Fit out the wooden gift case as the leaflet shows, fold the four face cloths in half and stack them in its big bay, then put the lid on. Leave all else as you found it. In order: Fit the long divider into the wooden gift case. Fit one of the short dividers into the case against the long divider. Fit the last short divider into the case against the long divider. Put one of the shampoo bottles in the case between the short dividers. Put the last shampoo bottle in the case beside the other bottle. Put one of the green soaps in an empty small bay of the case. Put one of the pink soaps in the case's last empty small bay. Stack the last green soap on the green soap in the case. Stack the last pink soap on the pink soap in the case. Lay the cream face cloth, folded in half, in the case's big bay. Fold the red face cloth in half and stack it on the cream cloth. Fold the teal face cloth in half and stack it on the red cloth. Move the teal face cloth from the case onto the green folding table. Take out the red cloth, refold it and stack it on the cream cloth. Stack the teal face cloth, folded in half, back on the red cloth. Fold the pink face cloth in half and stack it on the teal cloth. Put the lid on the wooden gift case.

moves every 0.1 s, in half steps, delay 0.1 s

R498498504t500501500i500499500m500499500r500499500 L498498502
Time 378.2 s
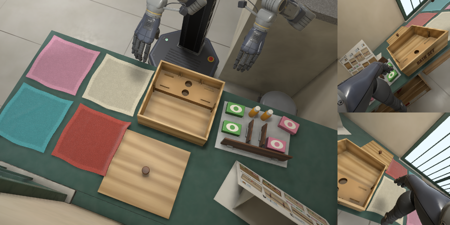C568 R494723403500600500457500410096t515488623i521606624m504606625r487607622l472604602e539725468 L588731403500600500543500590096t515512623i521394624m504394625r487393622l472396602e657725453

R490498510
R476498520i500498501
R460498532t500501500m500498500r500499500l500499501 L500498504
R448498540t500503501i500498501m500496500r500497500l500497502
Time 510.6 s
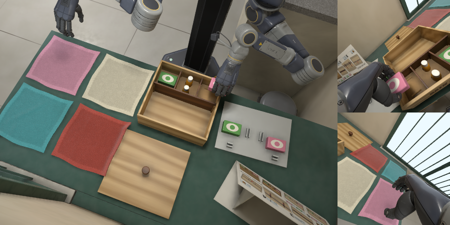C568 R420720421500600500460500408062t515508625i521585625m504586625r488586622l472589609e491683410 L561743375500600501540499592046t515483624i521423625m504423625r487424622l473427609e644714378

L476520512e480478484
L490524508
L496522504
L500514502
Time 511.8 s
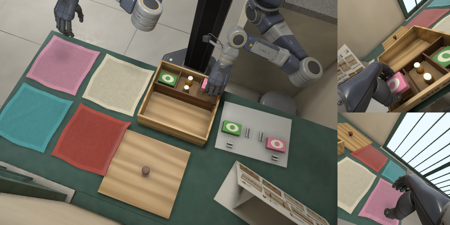C568 R420720421500600500460500408062t515508625i521585625m504586625r488586622l472589609e491683410 L558749376500600501540499592046t515483624i521423625m504423625r487424622l473427609e642713377

hold
Lt502462488i500522495r501507498
L500500502
L500506502
L498514502
L498520502
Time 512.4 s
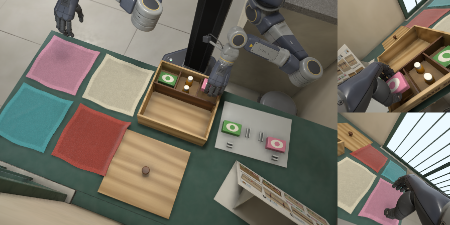C568 R420720421500600500460500408062t515508625i521585625m504586625r488586622l472589609e491683410 L558750376500600501540499592046t515484624i521423625m504423625r487424622l473427609e642714377

L500522502
L502520502
L500520502
L500516502
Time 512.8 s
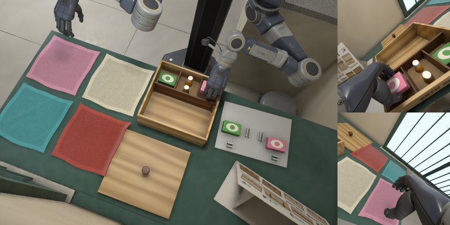C568 R420720421500600500460500408062t515508625i521585625m504586625r488586622l472589609e491683410 L558755376500600501540499592046t515484624i521423625m504423625r487424622l473427609e643717378

L500512502t501471493i500517497m500509498r500505499
L500506502t500490498i500506499m500503499r500502500
Lt500501500i500499500m500499500r500499500l500499500
Lt500502500i500498500m500498500r500498500l500497500
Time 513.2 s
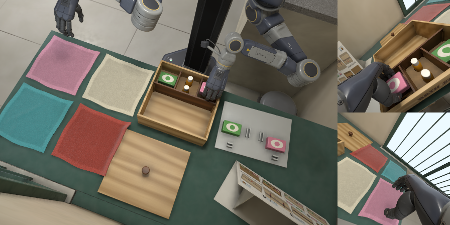C568 R420720421500600500460500408062t515508625i521585625m504586625r488586622l472589609e491683410 L558757376500600501540499592047t515485624i521422625m504423625r487424622l473427609e643718379

Lt500502500i500496500m500496500r500496500l500496500
Lt500503500i500496500m500496500r500495500l500495500
Lt500505500i500495500m500496500l500494500
Lt500503500i500499500l500494500
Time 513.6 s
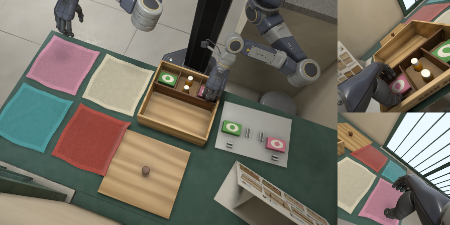C568 R420720421500600500460500408062t515508625i521585625m504586625r488586622l472589609e491683410 L558757376500600501540499592054t515488624i521418625m504419625r487419622l473422609e643718379

Lt500502500l500495500
Lt500501500m500498500
hold
hold
L500482502m500497500l500499500e494486496
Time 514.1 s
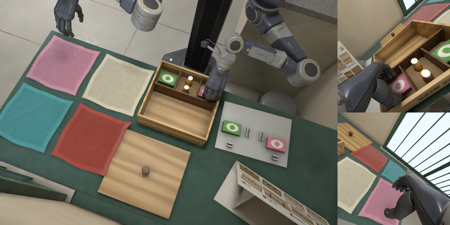C568 R420720421500600500460500408062t515508625i521585625m504586625r488586622l472589609e491683410 L558757376500600501540499592055t515488625i521417625m504418625r487418622l473416609e643718378

L502462502t500502500m500496500r500499500e492472492
L504446496m500499500l500499500
L510442488500498500500i500499500r500498500l500499500
L525458468m500501500
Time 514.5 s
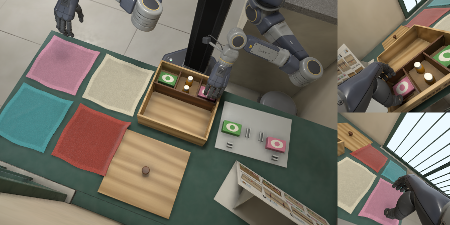C568 R420720421500600500460500408062t515508625i521585625m504586625r488586622l472589609e491683410 L559747375500600501539499592058t515490625i521417625m504415625r487417622l473415609e643713377

L539478449500496500500t500501500i500498500r500498500l500498500
L549490437500496500500
L551496433498496500500t500502500m500499500e551508547
L551498431498496500500r500499500e541506543
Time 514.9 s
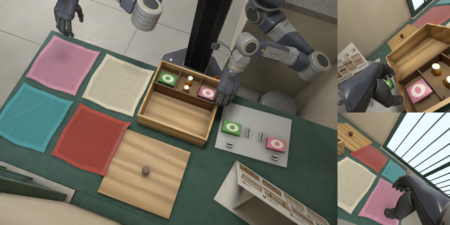C568 R420720421500600500460500408062t515508625i521585625m504586625r488586622l472589609e491683410 L568744362500600501537499593060t515491625i521416625m504416625r487415622l473412609e654714386

L551498431498496500500t500502500i500498500m500498500r500498500l500499500e533508539
L549498433498496500500e527508533
L547502437l500499500e519508526
L541516445500498500500t500501500e516512522
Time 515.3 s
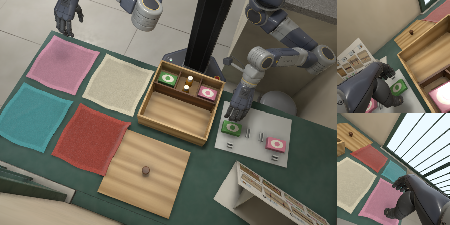C568 R420720421500600500460500408062t515508625i521585625m504586625r488586622l472589609e491683410 L579744346500600500534500594063t515492625i522414625m504414625r487413622l473411609e661715394

L533530457500496500500e510520518
L523546470
L514558482
L508566494
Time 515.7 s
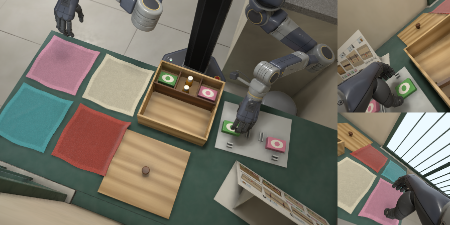C568 R420720421500600500460500408062t515508625i521585625m504586625r488586622l472589609e491683410 L585754339500600501533499594064t515493625i522414625m504414625r487413622l473411609e662721398

L502568500498500500500e500538520
L500564502e498532516
L500556502e498528514
L500544502
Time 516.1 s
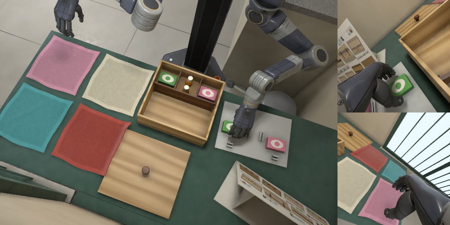C568 R420720421500600500460500408062t515508625i521585625m504586625r488586622l472589609e491683410 L585768339500600500533500594064t515493625i522414625m504414625r487413622l473411609e662729402

L500532502
L500518502
hold
hold
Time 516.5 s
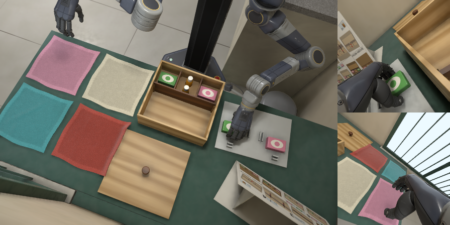C568 R420720421500600500460500408062t515508625i521585625m504586625r488586622l472589609e491683410 L585773338500600500533500594064t515493625i522414625m504414625r487413622l473411609e661732403

hold
hold
hold
L500498504
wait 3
Lt500496500i499505500m500505500r500505500l500505500
hold
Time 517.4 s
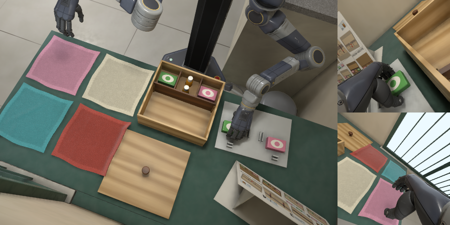C568 R420720421500600500460500408062t515508625i521585625m504586625r488586622l472589609e491683410 L585773339500600500533500594064t515493625i522414625m504414625r487413622l473411609e661732403

Lt500496500i500505500m500505500r500505500l500505500
Lt500496500i500505500m500505500r500505500l499504500
L500498502t500496500i501500500m500505500r500505500l500505500
Lt500496500i500499500m500505500r500505500l500505500
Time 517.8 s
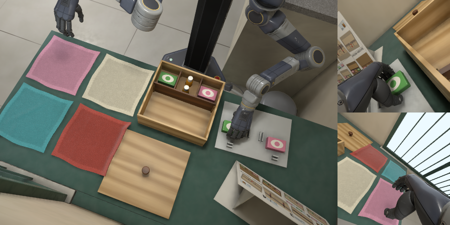C568 R420720421500600500460500408062t515508625i521585625m504586625r488586622l472589609e491683410 L585773339500600500533500594052t515488625i521420625m504421625r487420622l473418609e661732403

Lt500496500m500505500r500505500l500505500
Lt500494500i500504500m500502500
Lt501479496i499513498m500505498
Lt502465491i499519497m500508498r501504499
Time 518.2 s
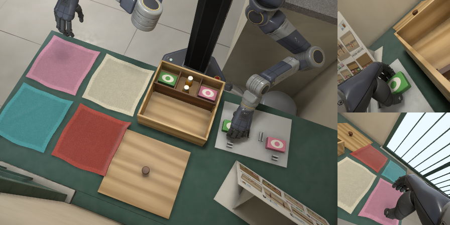C568 R420720421500600500460500408062t515508625i521585625m504586625r488586622l472589609e491683410 L585773339500600500533500594049t515486625i521421625m504423626r487424622l473424609e661732403

Lt503462489i499519497m500510497r501506499
Lt502462488i500522496m501514497l500502500
Ll500503500
Li500522495
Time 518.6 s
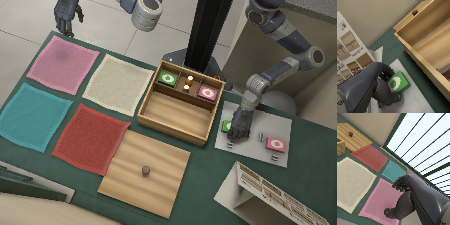C568 R420720421500600500460500408062t515508625i521585625m504586625r488586622l472589609e491683410 L585773339500600500533500594046t516483625i521422625m504423626r487424622l473426609e661732403

hold
L500492502
L498482502
L498470502
L500462502
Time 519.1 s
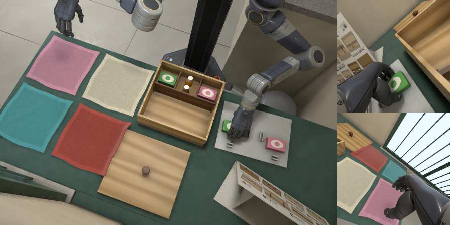C568 R420720421500600500460500408062t515508625i521585625m504586625r488586622l472589609e491683410 L585770339500600500533500594046t516483625i521422625m504423626r488425622l473427609e661730402

L502454502
L500448504e500468482
L498442502e502464480
L498436502e500464480
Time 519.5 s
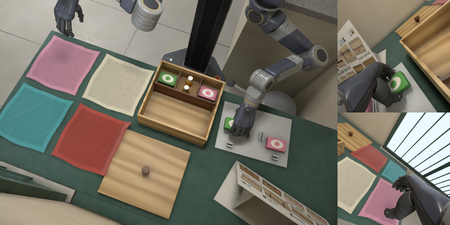C568 R420720421500600500460500408062t515508625i521585625m504586625r488586622l472589609e491683410 L585760339500600500533500595046t516483625i521422625m504423626r488425622l473427609e662724399

L498436504e496466480
L494438508t500462487e492466478
L484446514e492466476
L472458523
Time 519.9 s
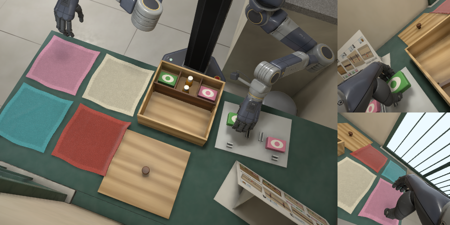C568 R420720421500600500460500408062t515508625i521585625m504586625r488586622l472589609e491683410 L584747340500600500533500594046t516483624i521422625m504423626r488424622l473427609e661717395

L457474533
L447486541500502500500
L441494545
L439496547500502500500e457484455
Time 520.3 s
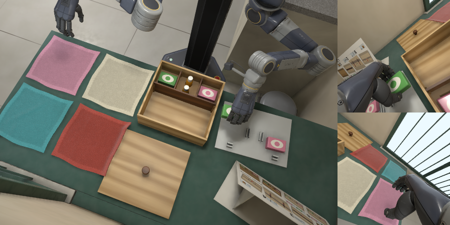C568 R420720421500600500460500408062t515508625i521585625m504586625r488586622l472589609e491683410 L574742347500600500533500594046t516484624i521422625m504423626r488424622l473427609e655714387

L437498549e451482453
L437500549500502500500e443484453
L437498549500502500500e437486453
L437498549500502500500e433486455
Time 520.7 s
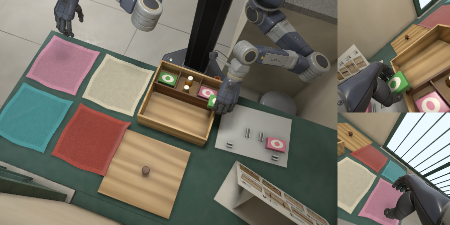C568 R420720421500600500460500408062t515508625i521585625m504586625r488586622l472589609e491683410 L560742357500600500535500594046t515484624i521422625m504423626r488424622l473427609e644710377

L437498549500502500500e429486457
L437498549500502500500e421488460
L437498549500502500500e419488464
L439498547500502500500e413488472
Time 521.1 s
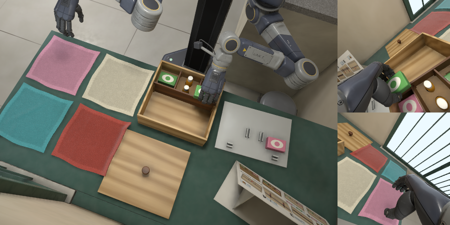C568 R420720421500600500460500408062t515508625i521585625m504586625r488586622l472589609e491683410 L546742367500600500536500593046t515484624i521422625m504423626r488424622l473427609e627707369

L439500547500502500500e410488478
Re500500500 L437498549e414468482
L439498549500502500500e418456488
L439498549e416466494
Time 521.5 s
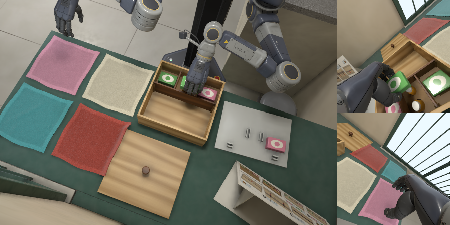C568 R420720421500600500460500408062t515508625i521585625m504586625r488586622l472589609e491683410 L532742377501600500537500593046t515484624i521422625m504423626r488424622l473427609e608701365

L441498547500502502500e420462502
L443498543e426466506
L449500539500502500500e432484509
L457506535500502500500e442500509
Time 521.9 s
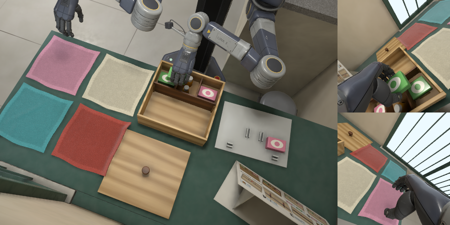C568 R420720421500600500460500408062t515508625i521585625m504586625r488586622l472589609e491683410 L519742387500600500538500592046t515484624i521422625m504423626r488424622l473427609e591694366

L467512527e458506507
L482520518
L492526510
L498526504
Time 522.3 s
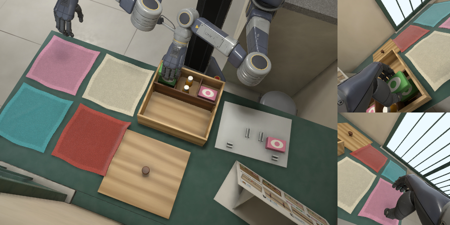C568 R420720421500600500460500408062t515508625i521585625m504586625r488586622l472589609e491683410 L513746392501600500539500592046t515484624i521422625m504423626r488424622l473427609e583697367

L502520500
hold
hold
hold
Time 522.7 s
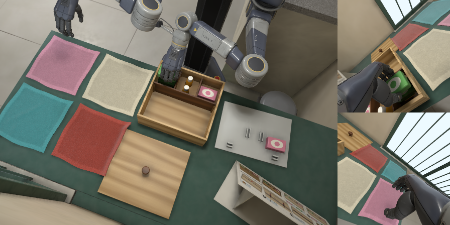C568 R420720421500600500460500408062t515508625i521585625m504586625r488586622l472589609e491683410 L513750392500600500539500592046t515484624i521422625m504423626r488424622l473427609e583698367

L502498502
hold
hold
L504500500
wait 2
L502498502
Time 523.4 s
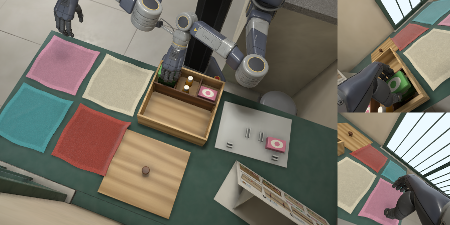C568 R420720421500600500460500408062t515508625i521585625m504586625r488586622l472589609e491683410 L513750392500600500539500592046t515484624i521422625m504423626r488424622l473427609e584698367

hold
L502504502
L504512502
L504518502
L504520502
L502520502
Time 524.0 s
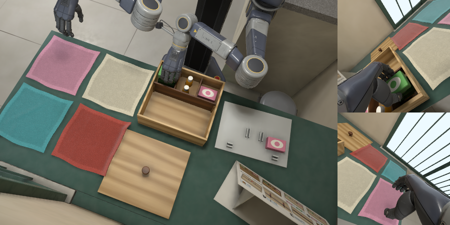C568 R420720421500600500460500408062t515508625i521585625m504586625r488586622l472589609e491683410 L513753392500600500539500592046t515484624i521422625m504423626r488424622l473427609e584701367

L502520502e500502500
L502516502e502500498
L502512502t500471493i500516497m500511497r500505499e504506498
L502506502t500490498i500505499m500504499r500502500
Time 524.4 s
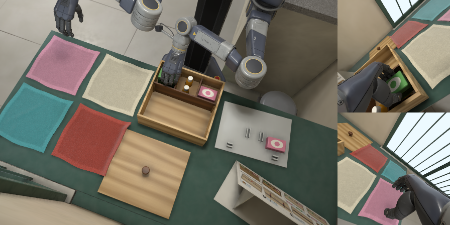C568 R420720421500600500460500408062t515508625i521585625m504586625r488586622l472589609e491683410 L513757392500600500539500592046t515484624i521422625m504423626r487424622l473427609e584702367

Lt500501500i500499500m500499500r500499500l500499500
Lt500502500i500498500m500498500r500497500l500497500
Lt500502500i500497500m500496500r500496500l500496500
Lt500503500i500496500m500496500r500495500l500495500
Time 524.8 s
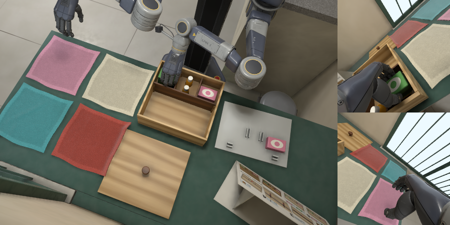C568 R420720421500600500460500408062t515508625i521585625m504586625r488586622l472589609e491683410 L513758392500600500539500592050t516486624i521420625m504422626r487422622l473425609e584702367

Lt500506500i500495500m500494500r500496500l500493500
Lt499505500i500498500m500493500l500494500
Li500501500m500493500l500495500
Lt499505500m500492500
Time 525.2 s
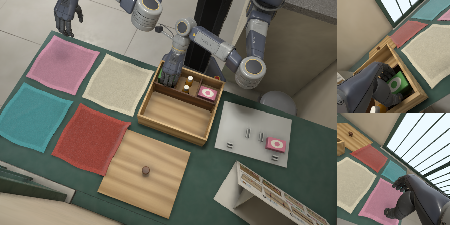C568 R420720421500600500460500408062t515508625i521585625m504586625r488586622l472589609e491683410 L513758392500600500539500592053t515487624i521417625m504420625r487418622l473416609e584702367

Lm500492500
Lm500492500
Lt500506500m500492500
Lm500492500
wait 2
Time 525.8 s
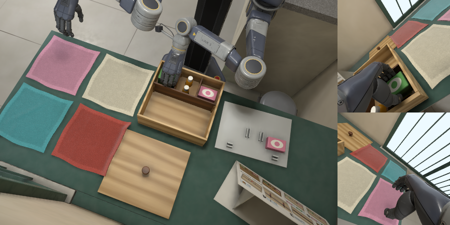C568 R420720421500600500460500408062t515508625i521585625m504586625r488586622l472589609e491683410 L513757392500600499539501592056t515488625i521418625m504416625r487418622l473416609e584702367

Lt500505499
L502500502t500506499r500499500
L502484502
L502464502t500507500i500499500m500494501l500499500
L506448500m500501501
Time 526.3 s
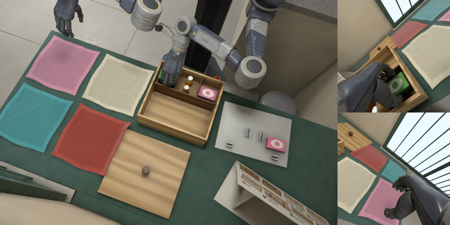C568 R420720421500600500460500408062t515508625i521585625m504586625r488586622l472589609e491683410 L513754392500600500539500592063t515493624i521418625m504411625r487417622l473415609e584700367

L514444494t500498500m500505500
L532456483t500496500m500506500e540476493
L555472469i500501500m500500499r500499500e570480489
L573488457t500491500i500504500m500501500e598498488
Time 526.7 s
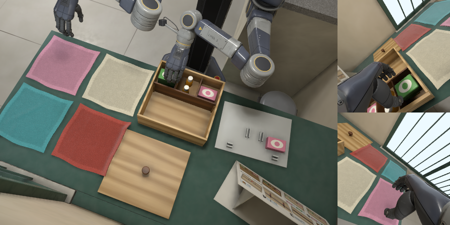C568 R420720421500600500460500408062t515508625i521585625m504586625r488586622l472589609e491683410 L520744388500600500539500592060t515491624i521417625m504416625r487417622l473415609e592695365

L585496452500498500500t500499500i499500500m500501500e612506494
L589498450i500499500e620510504
L589498450i500497500l500499500e626510517
L589500450500498500500e629510529
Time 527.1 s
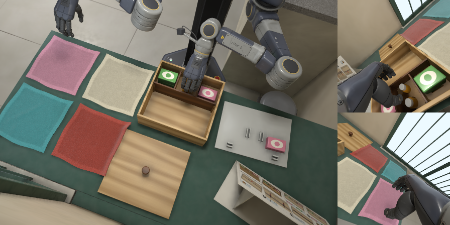C568 R420720421500600500460500408062t515508625i521585625m504586625r488586622l472589609e491683410 L538744377500600499538501593057t515489624i521417625m504416625r487416622l473414609e618697366

L589500450e623512543
L587498450e619518552
L587498450500498500500e611518562
L587498450e603516570
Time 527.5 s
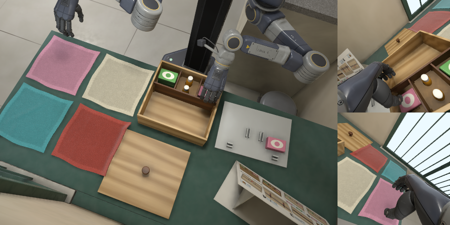C568 R420720421500600500460500408062t515508625i521585625m504586625r488586622l472589609e491682410 L557744365500600500537500593058t515490624i521417625m504416625r487416622l473414609e645700377

L589500450e590518578
L589498448500498498500e580516578
L587498448e563516573
L587498450500498500500e551520571
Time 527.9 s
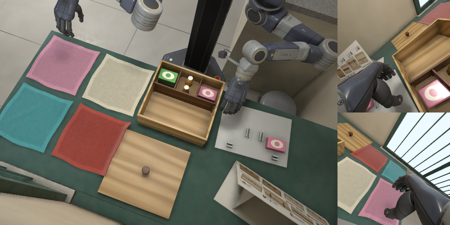C568 R420720421500600500460500408062t515508625i521585625m504586625r488586622l472589609e491683410 L577744354500600500536500593058t515490624i521417625m504416625r487416622l473414609e663704394

L587500450r500499500e545518569
L587500450500498500500
L587498450
L587498450500498500500
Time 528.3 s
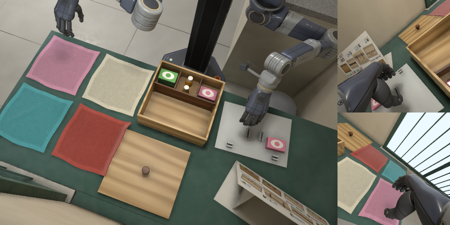C568 R420720421500600500460500408062t515508625i521585625m504586625r488586622l472589609e491683410 L596744342500600500535500594058t515490624i521417625m504416625r487416622l473414609e671708408

L587498450t500501500i500499500m500499500e511508530
L587498450500498500500e510502524
L585498452e506504516
L581500454e502508508
